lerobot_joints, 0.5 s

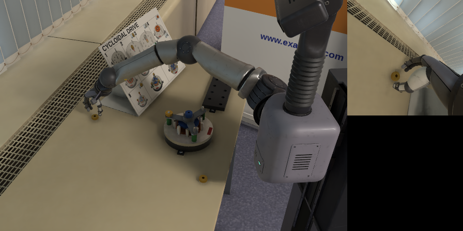R joints 114 40 22 58 102 36 -120, 627 -435 42, -1 0 -100, 75 -66 -1, 42, tips 12 12 104, 20 66 105, 5 67 105, -9 34 55. Torso joints 754. Base. Camera 398 727 903, -5 -79 -61, -100 6 0
{"j1.pos": 113.7, "j2.pos": 40.1, "j3.pos": 21.9, "j4.pos": 58.2, "j5.pos": 102.2, "j6.pos": 35.6, "j7.pos": -120.0, "grip.pos": 52, "thumb_x.pos": 12.3, "thumb_y.pos": 12.0, "thumb_z.pos": 104.3, "index_x.pos": 19.7, "index_y.pos": 66.0, "index_z.pos": 105.2, "middle_x.pos": 5.1, "middle_y.pos": 66.7, "middle_z.pos": 105.4, "ring_x.pos": -8.6, "ring_y.pos": 33.9, "ring_z.pos": 55.3, "t1.pos": 754.0, "forward.pos": 0.0, "left.pos": 0.0, "turn_left.pos": 0.0}

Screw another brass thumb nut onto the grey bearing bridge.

{"j1.pos": 111.6, "j2.pos": 40.4, "j3.pos": 23.0, "j4.pos": 56.3, "j5.pos": 102.8, "j6.pos": 34.1, "j7.pos": -121.9, "grip.pos": 53, "thumb_x.pos": 12.2, "thumb_y.pos": 11.7, "thumb_z.pos": 104.4, "index_x.pos": 20.1, "index_y.pos": 66.3, "index_z.pos": 105.5, "middle_x.pos": 5.7, "middle_y.pos": 66.7, "middle_z.pos": 105.3, "ring_x.pos": -8.6, "ring_y.pos": 33.9, "ring_z.pos": 54.9, "t1.pos": 753.9, "forward.pos": -0.1, "left.pos": -0.1, "turn_left.pos": 0.0}
